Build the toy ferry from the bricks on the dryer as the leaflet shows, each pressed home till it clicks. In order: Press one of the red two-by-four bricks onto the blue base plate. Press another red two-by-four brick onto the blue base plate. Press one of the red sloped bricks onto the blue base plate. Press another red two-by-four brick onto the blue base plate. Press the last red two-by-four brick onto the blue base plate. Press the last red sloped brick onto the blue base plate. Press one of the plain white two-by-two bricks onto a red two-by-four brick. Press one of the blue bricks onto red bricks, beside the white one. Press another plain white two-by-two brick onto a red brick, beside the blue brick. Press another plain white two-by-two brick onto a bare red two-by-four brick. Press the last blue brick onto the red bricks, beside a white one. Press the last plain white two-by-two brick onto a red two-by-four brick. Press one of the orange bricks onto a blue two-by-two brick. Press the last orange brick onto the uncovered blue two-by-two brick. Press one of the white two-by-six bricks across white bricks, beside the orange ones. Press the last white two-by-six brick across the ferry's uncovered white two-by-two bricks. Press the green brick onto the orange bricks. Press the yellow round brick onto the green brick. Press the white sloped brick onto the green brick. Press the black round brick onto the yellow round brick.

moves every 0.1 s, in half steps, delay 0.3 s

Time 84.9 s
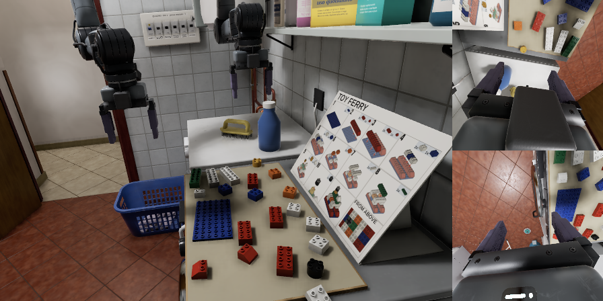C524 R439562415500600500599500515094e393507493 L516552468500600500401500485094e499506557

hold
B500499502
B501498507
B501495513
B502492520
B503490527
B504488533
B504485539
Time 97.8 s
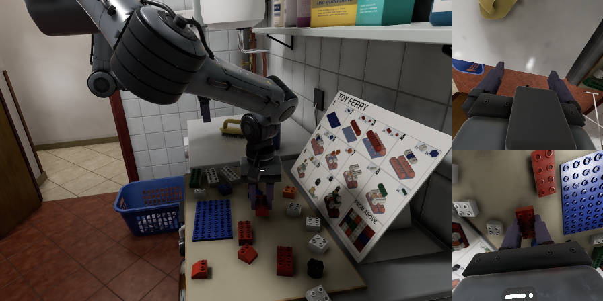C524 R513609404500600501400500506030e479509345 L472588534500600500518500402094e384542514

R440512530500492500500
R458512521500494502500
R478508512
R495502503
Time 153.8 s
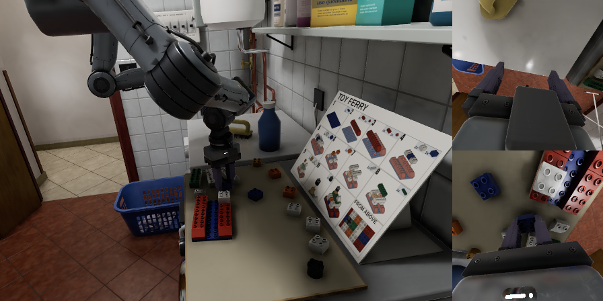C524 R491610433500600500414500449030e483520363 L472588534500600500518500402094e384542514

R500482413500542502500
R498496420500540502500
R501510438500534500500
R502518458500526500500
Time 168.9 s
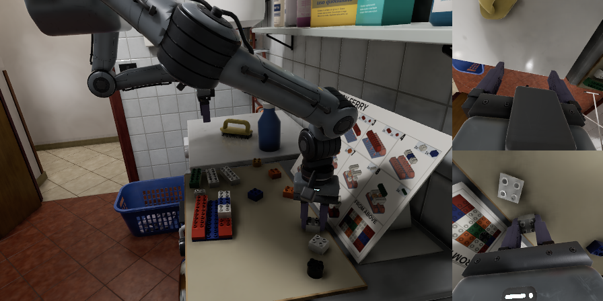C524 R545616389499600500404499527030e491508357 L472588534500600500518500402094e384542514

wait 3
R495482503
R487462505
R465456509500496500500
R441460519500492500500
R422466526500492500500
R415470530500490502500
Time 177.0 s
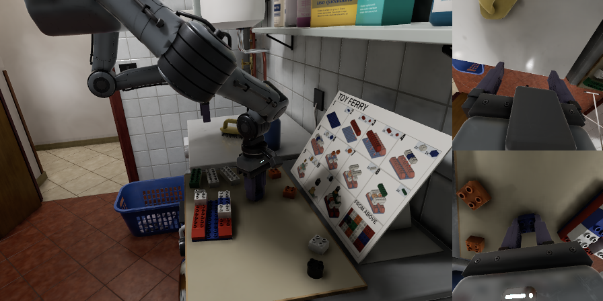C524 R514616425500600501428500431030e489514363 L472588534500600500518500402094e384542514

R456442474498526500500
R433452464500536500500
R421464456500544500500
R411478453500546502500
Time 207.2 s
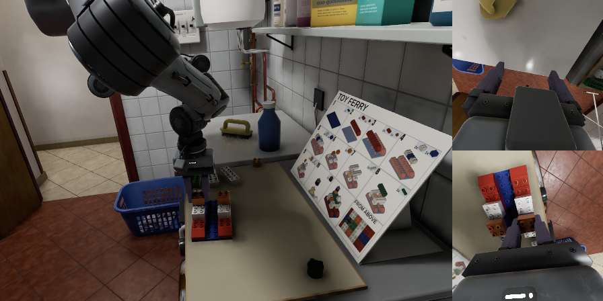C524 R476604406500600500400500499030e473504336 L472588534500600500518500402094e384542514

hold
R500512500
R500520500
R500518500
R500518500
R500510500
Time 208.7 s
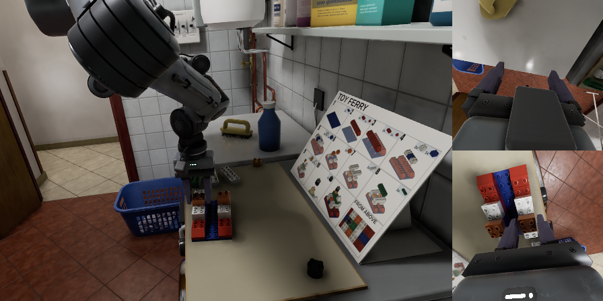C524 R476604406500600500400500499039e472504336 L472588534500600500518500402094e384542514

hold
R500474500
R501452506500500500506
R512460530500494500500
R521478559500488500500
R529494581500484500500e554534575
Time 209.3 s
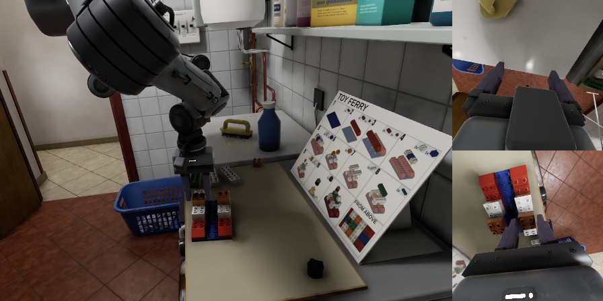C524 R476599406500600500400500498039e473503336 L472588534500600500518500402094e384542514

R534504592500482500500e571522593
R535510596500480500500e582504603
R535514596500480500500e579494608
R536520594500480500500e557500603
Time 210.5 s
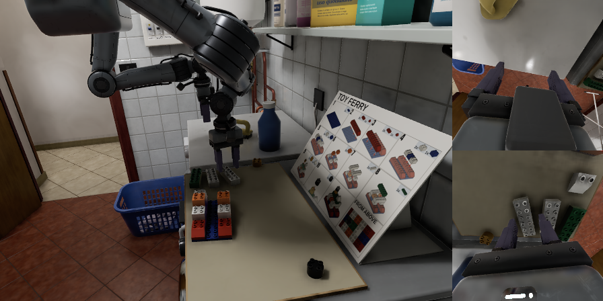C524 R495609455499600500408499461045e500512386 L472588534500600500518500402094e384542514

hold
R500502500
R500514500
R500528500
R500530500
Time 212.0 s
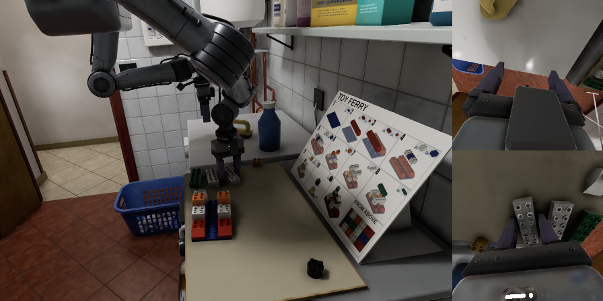C524 R495616456499600500409500459045e498514388 L472588534500600500518500402094e384542514

hold
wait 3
R500478498
R498456492500498500500
R495442472500480500500
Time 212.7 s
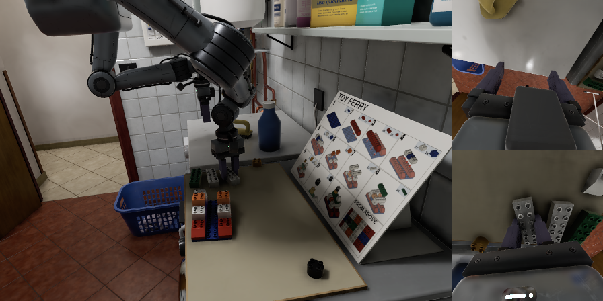C524 R495616456499600500409500459030e498514388 L472588534500600500518500402094e384542514

R488440452500458500500
R482446428500442500500
R478456415500432500500
R476468407500428500500
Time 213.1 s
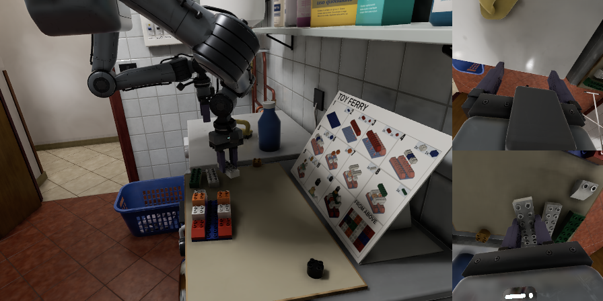C524 R494606452500600501413500450030e500511384 L472588534500600500518500402094e384542514

R474480406498428500500e491456416
R474490408500428500500e482458420
R479496417500430500500
R483504434500440500500
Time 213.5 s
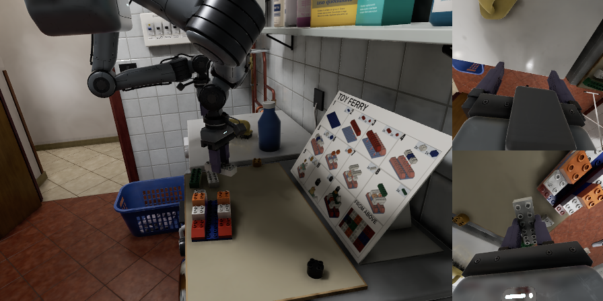C524 R489597433500600501449501414030e500502367 L472588534500600500518500402094e384542514

R488508454500454500500
R494506477500476500500
R498504492500492500500
hold
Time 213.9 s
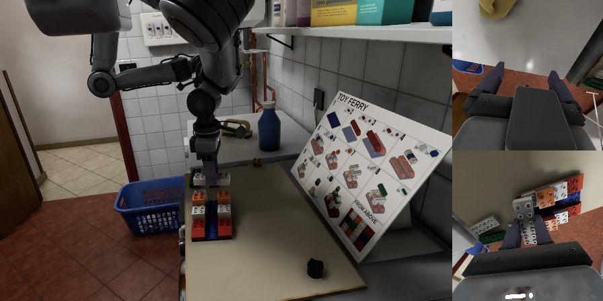C524 R484597417500600500495500400030e495494351 L472588534500600500518500402094e384542514

hold
R502510500
R502520500
R501522498
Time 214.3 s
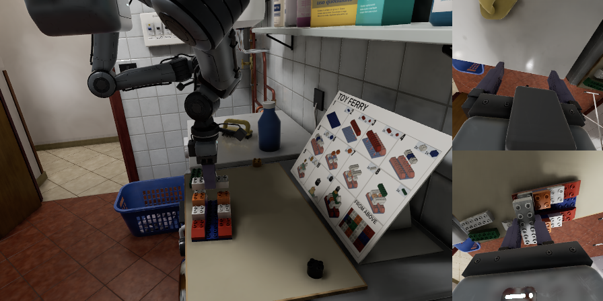C524 R483598415500600501502501400030e494493348 L472588534500600500518500402094e384542514

R500518498
R500514498
R500510500
R500508500
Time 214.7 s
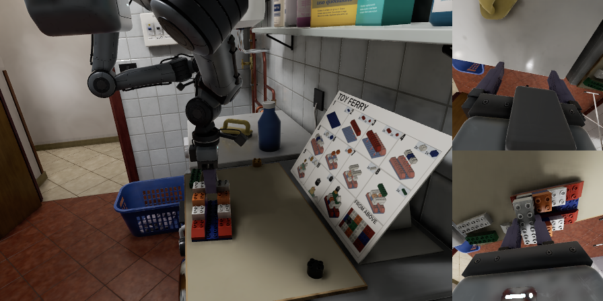C524 R484601414499600500502500400030e493495349 L472588534500600500518500402094e384542514

R500508500
hold
R500502500
hold
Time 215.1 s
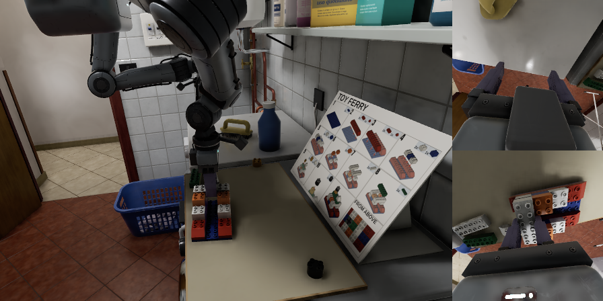C524 R484604414500600500502500400030e493496349 L472588534500600500518500402094e384542514

hold
R500514500
R500524500
R500526500
hold
R500512500
R500502500500500500510
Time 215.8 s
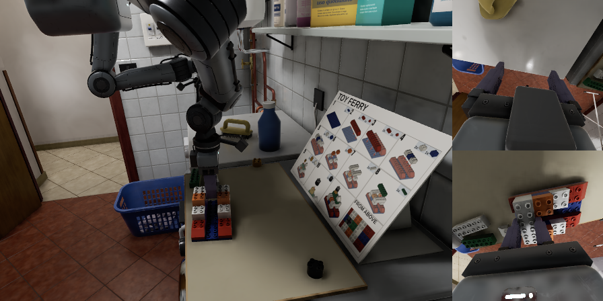C524 R484605414499600500502500400030e493497349 L472588534500600500518500402094e384542514

R500498500500500500509
hold
hold
hold
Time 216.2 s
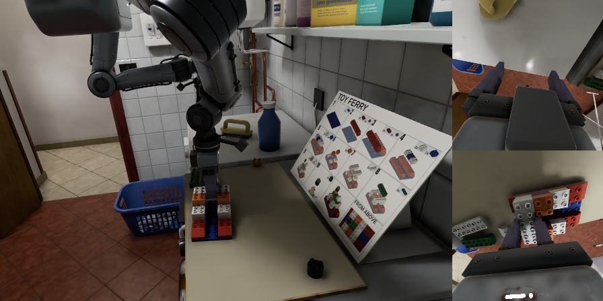C524 R484605414499600500502500400030e493497349 L472589534500600500518500402094e384542514

hold
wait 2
R500474500
R499452504500504500506
R501460518500522500500e515488511
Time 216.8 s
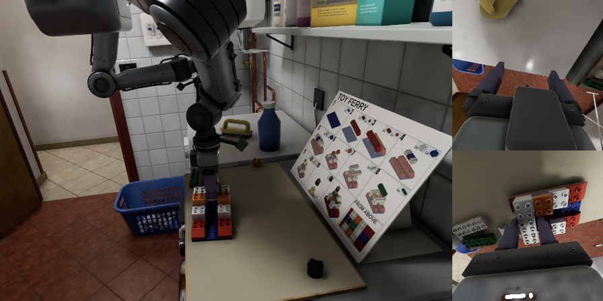C524 R484604414499600500502500400039e493497349 L472588534500600500518500402094e384542514

R497480538500540500500
R495494561500556500500
R493502576500566500500
R492510581500568500500
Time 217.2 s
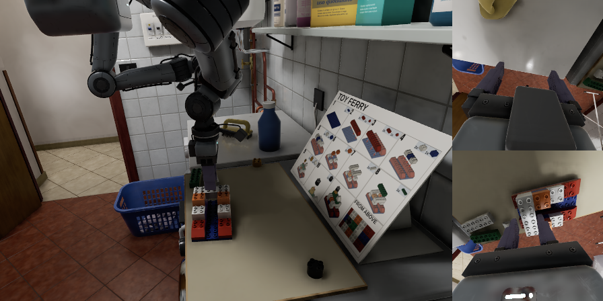C524 R483597416499600500495500400039e494494349 L472588534500600500518500402094e384542514

R492516581498570500500
R491522579498570500500
R493528576500570500500
R495534567500570500500e491538562
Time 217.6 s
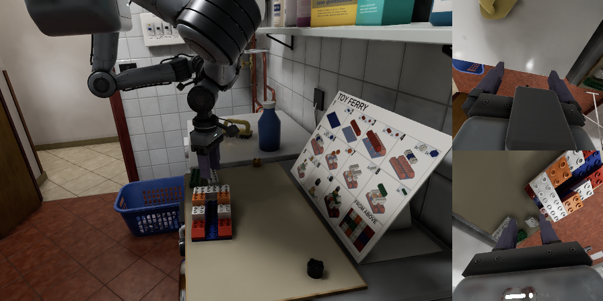C524 R482597431500600501451501413045e499502363 L472588534500600500518500402094e384542514

R494536557500568500500e487536553
R496534542500558500500e482532536
R498530525500544500500e485526520
R501516510500524500500
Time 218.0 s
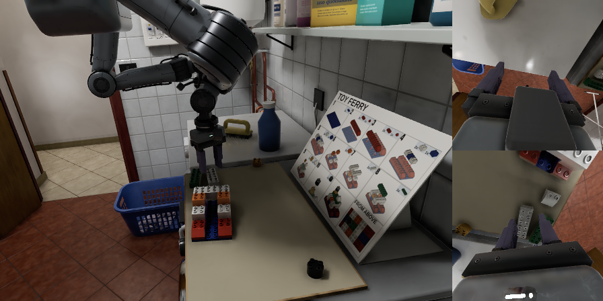C524 R481604449499600500410500455045e498513382 L472588534500600500518500402094e384542514

R500504502500508500500
R500500500
hold
hold
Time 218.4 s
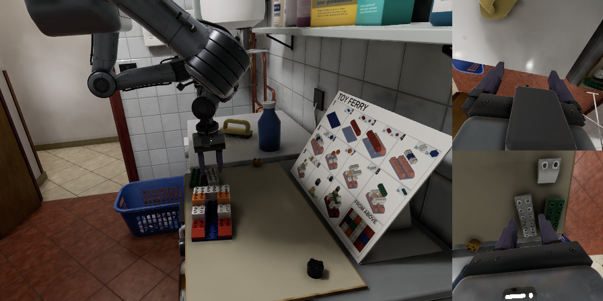C524 R481609454499600500402499481045e495517385 L472588534500600500518500402094e384542514

hold
R500516500
R500530500
R500530500
R500520500
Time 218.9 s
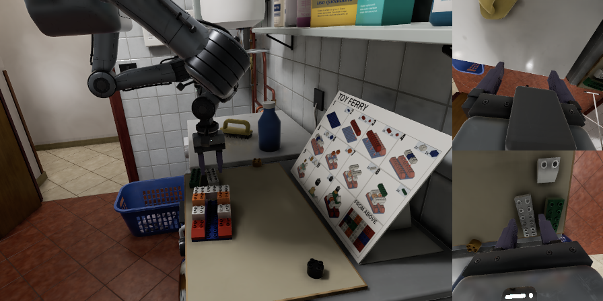C524 R481610454499600500402499481045e495517385 L472588534500600500518500402094e384542514

R500510500
R500504500
hold
R500500500500500500460
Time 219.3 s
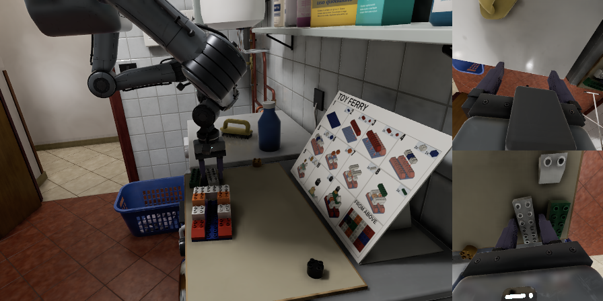C524 R481615454499600500402499481045e494519385 L472588534500600500518500402094e384542514

R500500500500500500460
R500500500500500500460
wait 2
R500500500500500500463
hold
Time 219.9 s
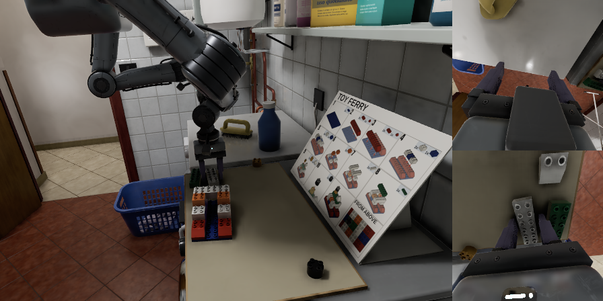C524 R481616454499600500402499481044e494519385 L472588534500600500518500402094e384542514

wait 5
R501478498
R502454491502496500500
R503440470500480500500
R503436448500460500500
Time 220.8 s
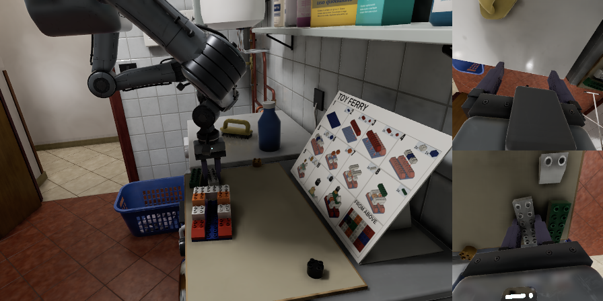C524 R481616454499600500402499481030e494519385 L472588534500600500518500402094e384542514

R505442424500444500500
R507454407500434500500
R507466397500432500500e498438405
R506476393500432500500e483440401
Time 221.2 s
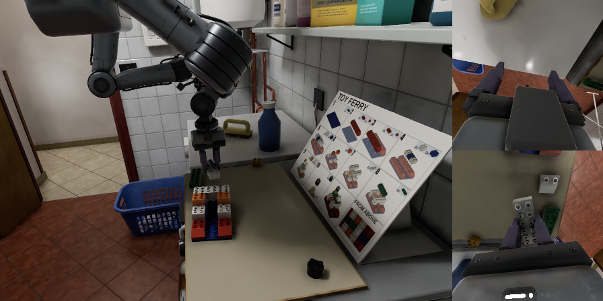C524 R481602446500600501408500461030e498510374 L472588534500600500518500402094e384542514

R508484393500430500500e470442398
R508492393500430500500
R508500401500430500500
R506508410500432500500
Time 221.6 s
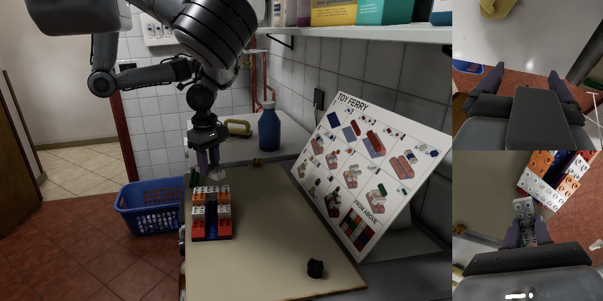C524 R482595426500600501434500425030e496500357 L472588534500600500518500402094e384542514

R505514431500442500500
R504516451500454500500
R502512475500474500500
hold
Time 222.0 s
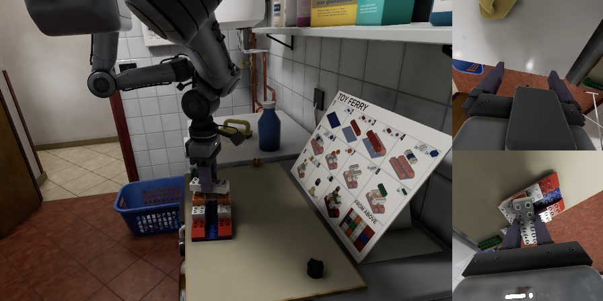C524 R483595402499600500486500401030e484488336 L472588534500600500518500402094e384542514

hold
hold
R500510502
R500520502
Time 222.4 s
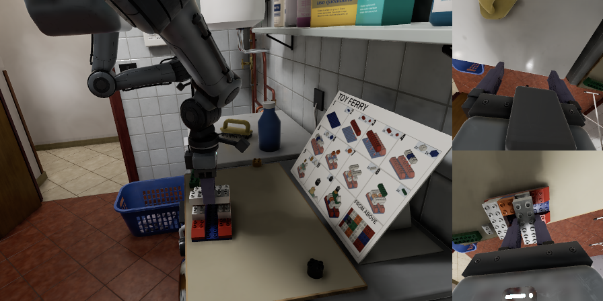C524 R484597397499600500502500400030e481487334 L472588534500600500518500402094e384542514

R499522504
R501518504
R500514502
R500510500
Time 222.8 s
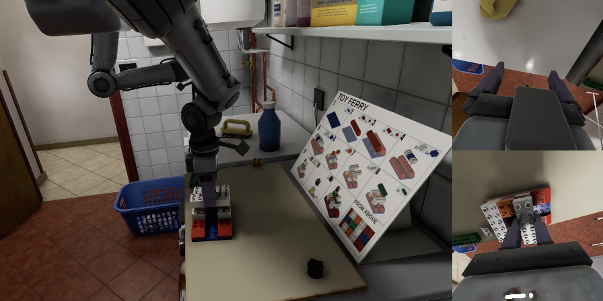C524 R484601398499600500502500400030e482489335 L472588534500600500518500402094e384542514

R500508500
R500508500
hold
hold
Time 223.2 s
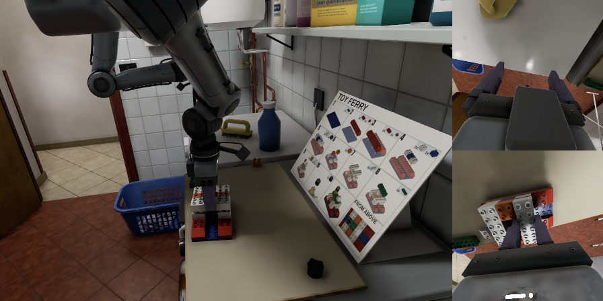C524 R484603398499600500502500400030e482490335 L472588534500600500518500402094e384542514

R500516500
R500526500
R500524500
hold
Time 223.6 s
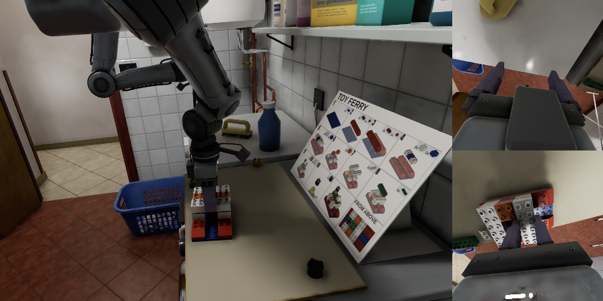C524 R484604398499600500502500400030e482491336 L472588534500600500518500402094e384542514

R500512500
R500502500502500500510
R500500500502500500509
hold
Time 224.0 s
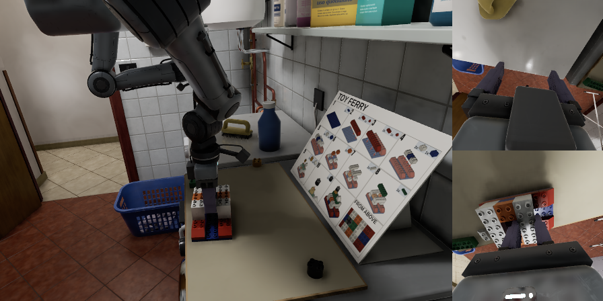C524 R484604398500600500502500400030e483491336 L472589534500600500518500402094e384542514

hold
hold
hold
hold
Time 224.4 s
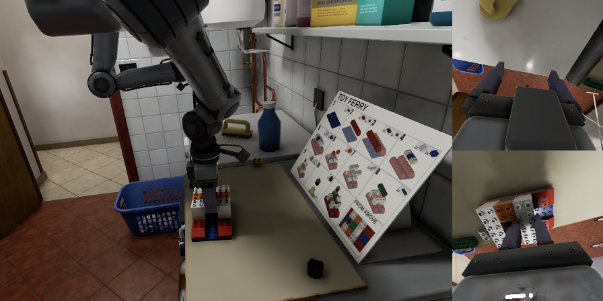C524 R484605398500600500502500400039e482491336 L472588534500600500518500402094e384542514

hold
R500472500
R499450504500504500506
R494454524500520500500e517488508
R486472549500538500500
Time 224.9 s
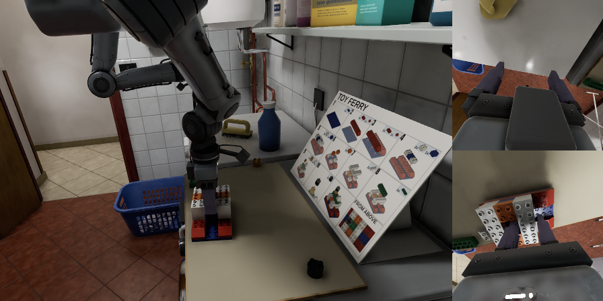C524 R484604398500600500502500400039e482490335 L472588534500600500518500402094e384542514

R480486573500552500500
R472498586498562500500
R470506592498566500500
R470512594500568500500
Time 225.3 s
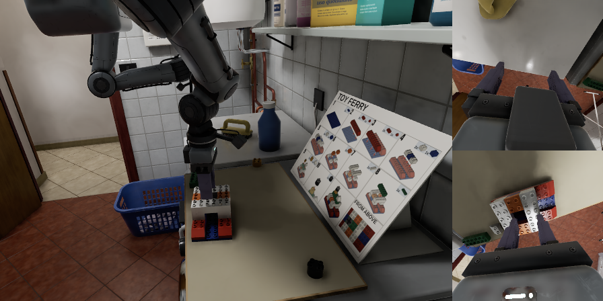C524 R482595404500600501487501401042e485489337 L472588534500600500518500402094e384542514

R472516592500568500500
R471520590500566502500
R471524590500566502500e518542601
R472528586500568500500e516532603
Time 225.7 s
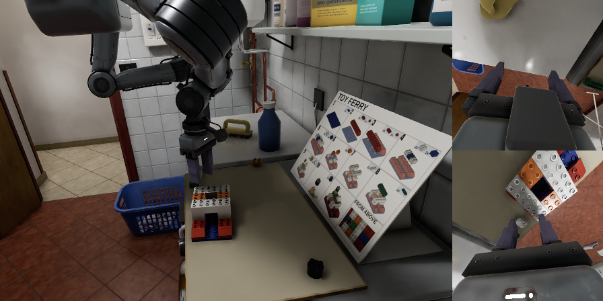C524 R476597426500600500438500422045e495505360 L472588534500600500518500402094e384542514

R477532578500568500500e495538586
R476534568500564500500e480544567
R482534550500554500500e477538547
R490530534500542500500
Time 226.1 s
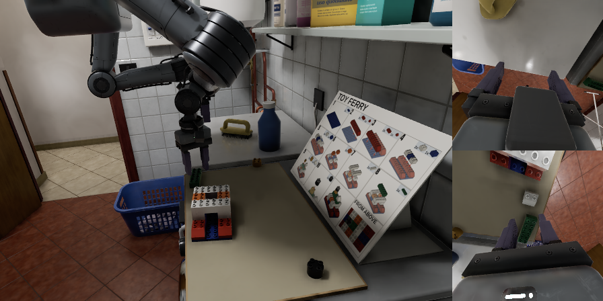C524 R471601443500600500410500456045e497512376 L472588534500600500518500402094e384542514

R496518516500524500500
hold
hold
hold
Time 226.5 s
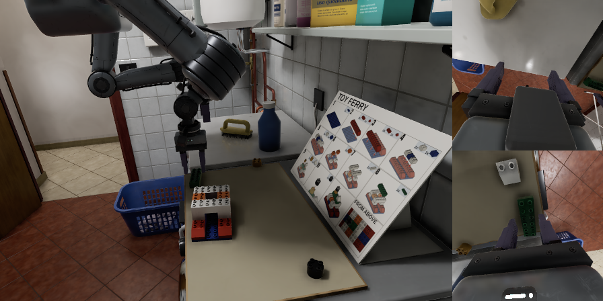C524 R467609455500600500400500496045e493520388 L472588534500600500518500402094e384542514

hold
R500516500
R502530500
R500530500
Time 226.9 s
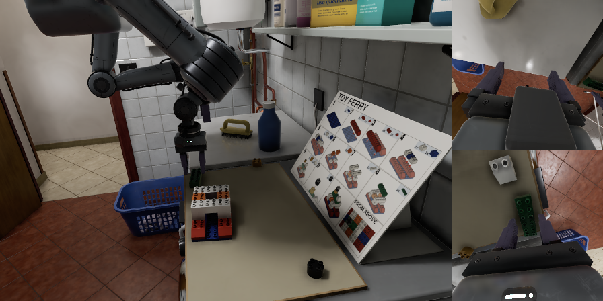C524 R467609455500600500400500499045e493521388 L472588534500600500518500402094e384542514

R500520500
R500510500
hold
hold
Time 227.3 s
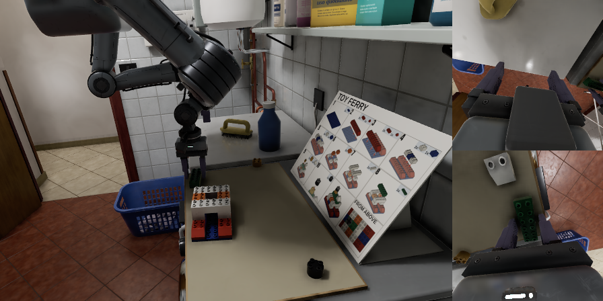C524 R467615455500600500400500499045e491522388 L472588534500600500518500402094e384542514

R500500500500500500460
R500500500500500500460
R500500500500500500460
R500500500500500500462
hold
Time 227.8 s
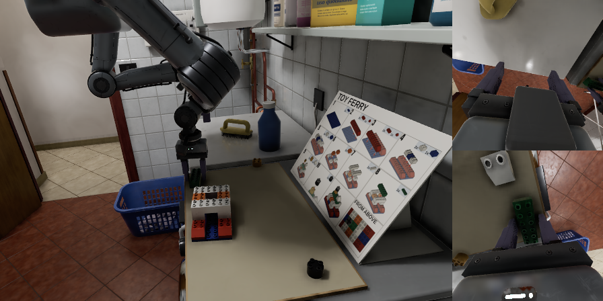C524 R467616455500600500400500499044e491522388 L472588534500600500518500402094e384542514

hold
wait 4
R501480498
R504458493
R510446475
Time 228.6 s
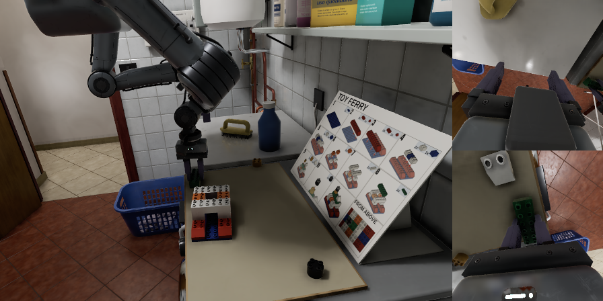C524 R467616455500600500400500499030e491522388 L472588534500600500518500402094e384542514

R517444454e530458465
R524448434e538442447
R529456420e524444424
R529468412e503450406
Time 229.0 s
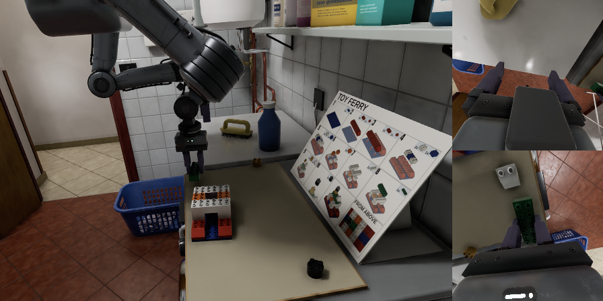C524 R468606452500600501400500499030e493520385 L472588534500600500518500402094e384542514

R531476410
R534482409
R535488411500498500500
R531494413
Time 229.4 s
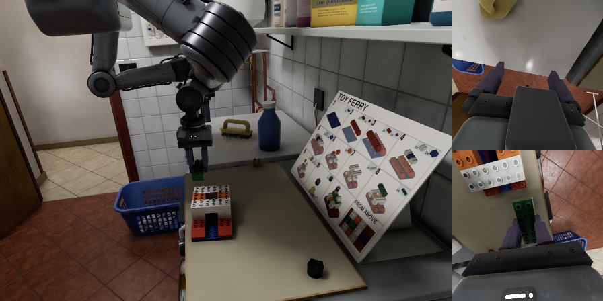C524 R474598434500600500400500499030e497508369 L472588534500600500518500402094e384542514

R528500423
R521506439
R516508457
R509506477
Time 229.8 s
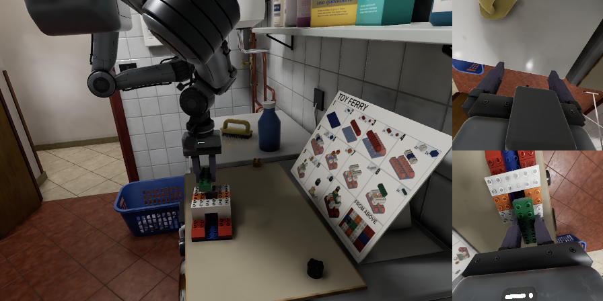C524 R481595414500600500400500498030e490498348 L472588534500600500518500402094e384542514

hold
R500500500
hold
R500502500
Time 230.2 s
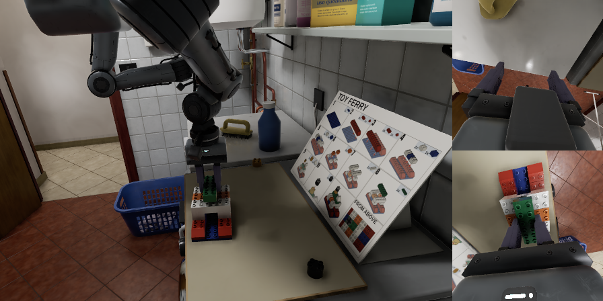C524 R484597406500600500400500498030e485493339 L472588534500600500518500402094e384542514

R500506500
R500512500
R500512500
R500510500
hold
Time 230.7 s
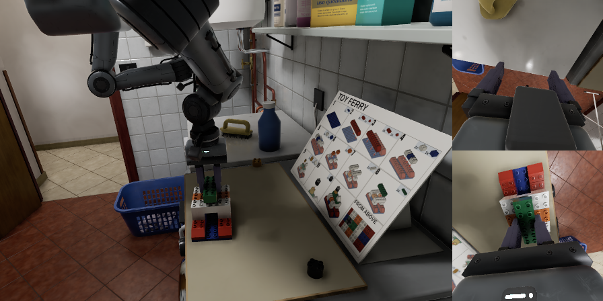C524 R484597406500600500400500498030e485493339 L472588534500600500518500402094e384542514

hold
R500502498
R500500498
hold
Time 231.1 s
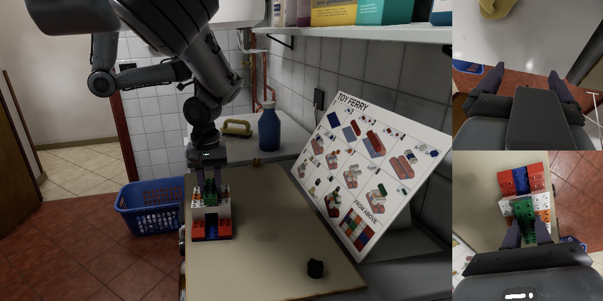C524 R484599406499600501400499498030e484494339 L472588534500600500518500402094e384542514

hold
R500502500
R500504500
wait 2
R500516500
R500526500
